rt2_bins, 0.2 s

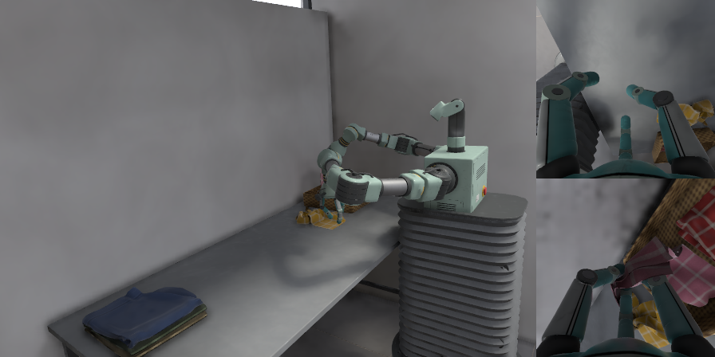R 763 -245 1037, 69 1 -72, -72 0 -69, 0, tips 0 -9 146, 3 5 147, -7 5 143. L 403 323 950, 3 -10 -99, 91 42 -1, 63, tips 0 10 147, 43 -25 147, -50 -29 147. Base. Camera -371 1634 1492, 63 -74 -24, -78 -63 -8

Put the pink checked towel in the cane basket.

0 138 127 119 127 127 128 176 128 128 128 128 128 128 128 128 128 128 128 128 128 128 128 143 128 128 128 128 128 128 128 128 128 128 128 128
